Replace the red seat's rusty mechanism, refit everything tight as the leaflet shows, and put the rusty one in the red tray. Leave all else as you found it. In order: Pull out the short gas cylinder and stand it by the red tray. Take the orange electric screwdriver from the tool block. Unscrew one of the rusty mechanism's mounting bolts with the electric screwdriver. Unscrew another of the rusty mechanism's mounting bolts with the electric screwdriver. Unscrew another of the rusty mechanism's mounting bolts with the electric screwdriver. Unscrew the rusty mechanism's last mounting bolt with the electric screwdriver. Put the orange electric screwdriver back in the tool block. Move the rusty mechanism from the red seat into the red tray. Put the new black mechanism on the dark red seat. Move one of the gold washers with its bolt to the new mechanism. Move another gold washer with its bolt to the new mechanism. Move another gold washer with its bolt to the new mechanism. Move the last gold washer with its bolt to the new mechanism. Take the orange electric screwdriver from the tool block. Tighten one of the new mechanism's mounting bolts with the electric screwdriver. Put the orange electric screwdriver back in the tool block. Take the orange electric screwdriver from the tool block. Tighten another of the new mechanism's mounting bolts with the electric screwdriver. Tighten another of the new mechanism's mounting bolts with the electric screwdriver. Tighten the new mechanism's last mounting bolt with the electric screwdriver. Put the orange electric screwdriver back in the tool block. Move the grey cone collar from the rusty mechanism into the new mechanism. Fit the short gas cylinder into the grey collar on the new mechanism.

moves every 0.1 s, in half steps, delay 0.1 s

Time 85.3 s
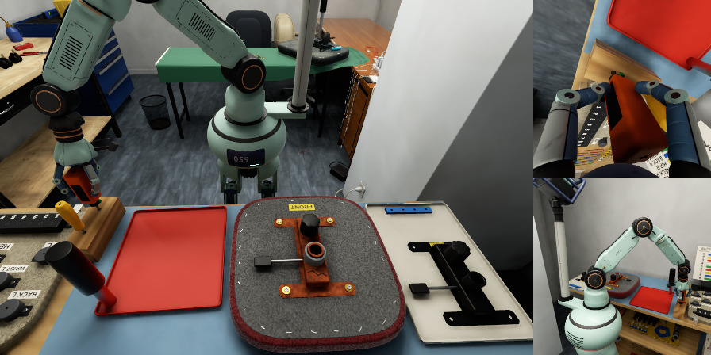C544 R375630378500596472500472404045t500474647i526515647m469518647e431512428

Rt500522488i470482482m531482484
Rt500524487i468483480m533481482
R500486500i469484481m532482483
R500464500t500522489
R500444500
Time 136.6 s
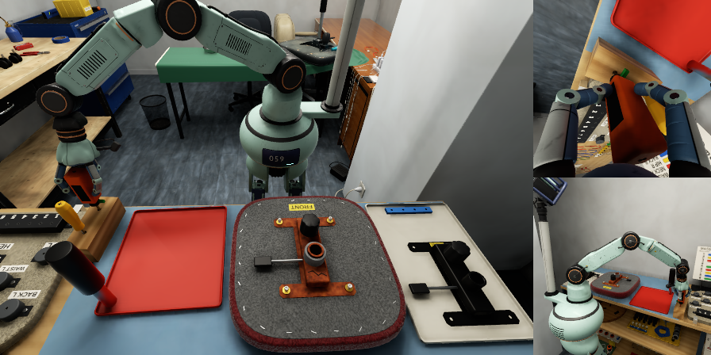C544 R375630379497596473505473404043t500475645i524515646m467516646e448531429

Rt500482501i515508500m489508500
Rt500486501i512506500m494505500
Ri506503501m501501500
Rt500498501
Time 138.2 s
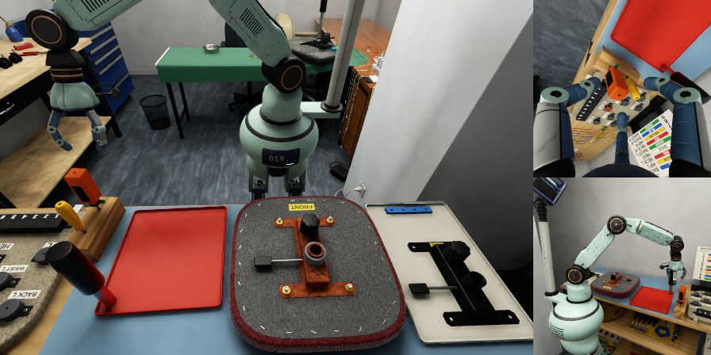C544 R389595387498597474514475404070t500457647i537522647m462521647e464509438

R608506480507480501500
R605506481504478501500
R606504482504478501500
R606504482507480501500
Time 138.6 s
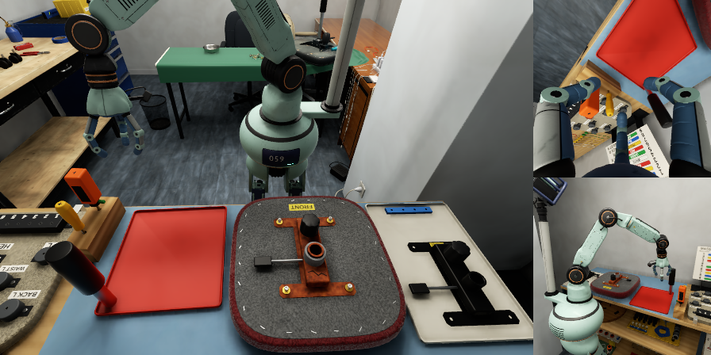C544 R413597382500598478529479407070t500457647i537522647m462522647e478500438

R606506479507480501500
R606506479506480499500
R605506481506480499500
R606506482504478501500
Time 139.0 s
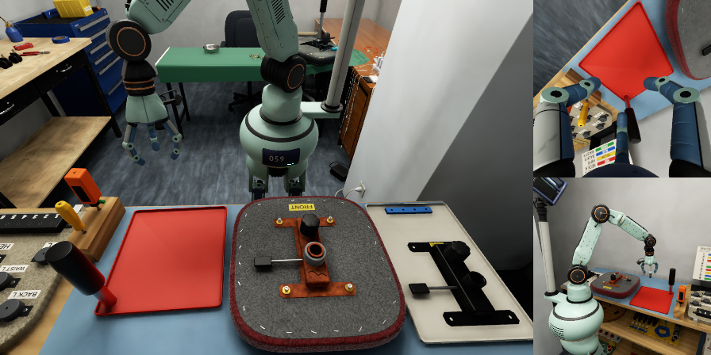C544 R436598378501598483543484411070t500457647i537522647m462522647e491495439

R606506482504478501500
R606506482504480501500
R605506481506480499500
R606506479507480501500
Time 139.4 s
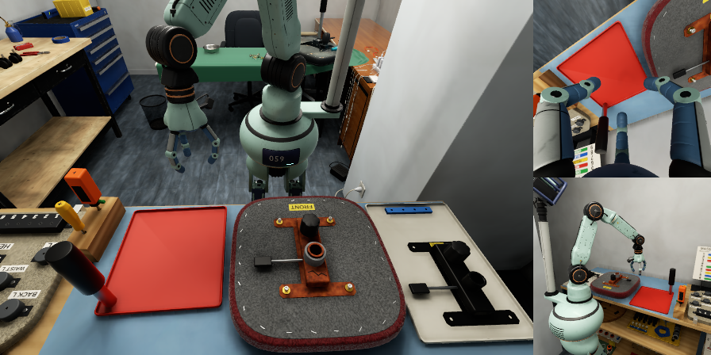C544 R459599374502599486556488418070t500457647i537522647m462522647e501492441

R606506479506480502500
R605504481504480501500
R606506482506480499500
R605506481506480499500
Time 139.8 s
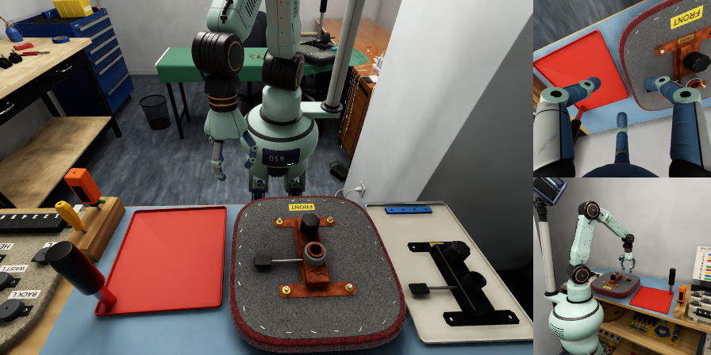C544 R483601370501600492568493427070t500457647i537522647m462522647e509490442

R606506479504478501500
R605506481504478501500
R606506479506480499500
R603506479504480498500
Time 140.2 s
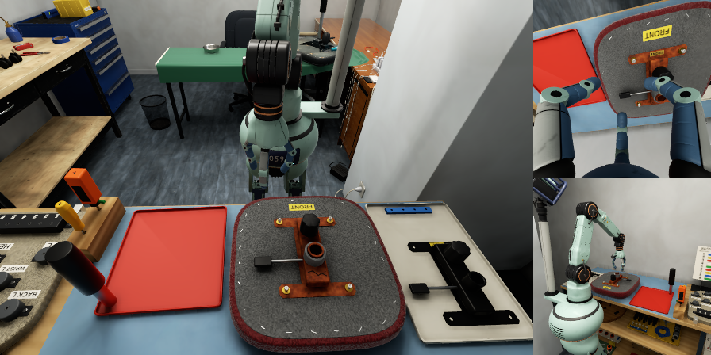C544 R505602366500600496579497439070t500457647i537522647m463522647e514491440

R598506483504482498500
R582504485503484500500
R564504489503488500500
R547502490503492500500
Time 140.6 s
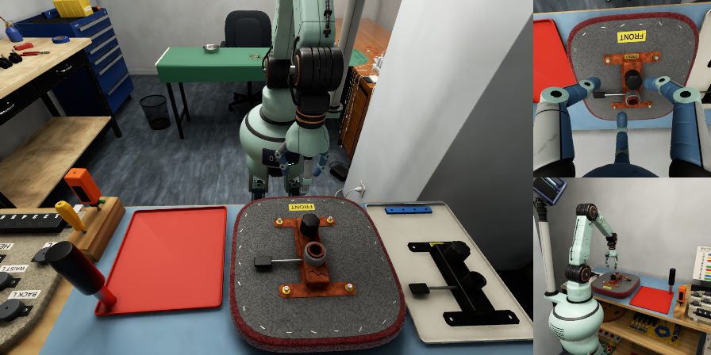C544 R525603362500600499586500449070t500457647i537522647m463522647e519492436

R535502493503494500500
R519502495501496498500
R508502499
R502500501
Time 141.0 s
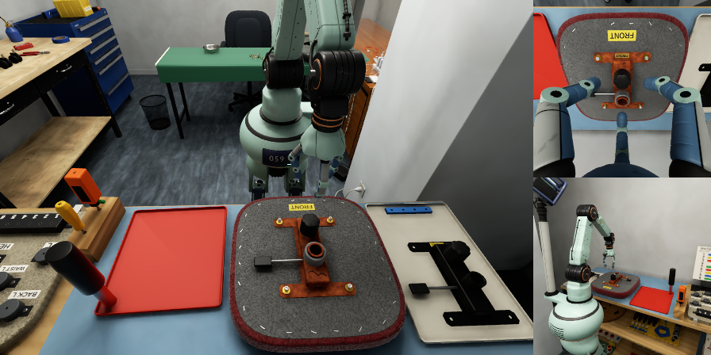C544 R531603361500600500588501453070t500457647i537522647m463522647e521493433

hold
hold
R499526489500498500500
R499554479
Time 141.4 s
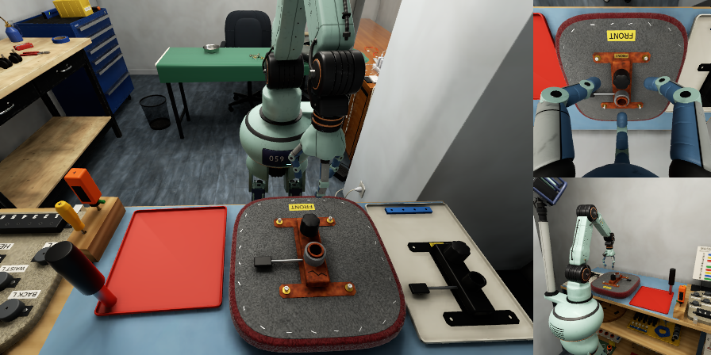C544 R531604361500600500588500453070t500457647i537522647m463522647e521493433

R500572472
R500576472
R499574476
R498566483
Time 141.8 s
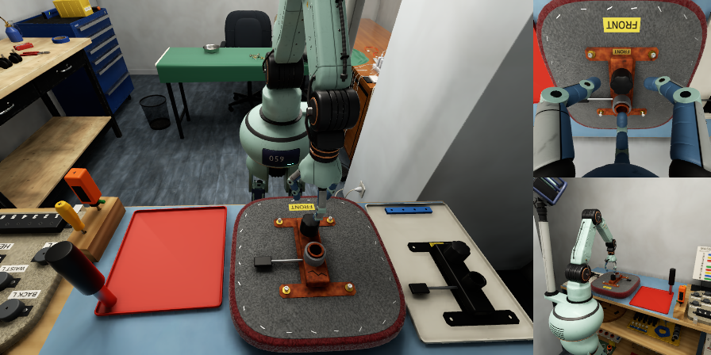C544 R531620355500600501589501454070t500457647i537522647m463522647e523499421

R499562492
R500558497
R500550500
R500540500
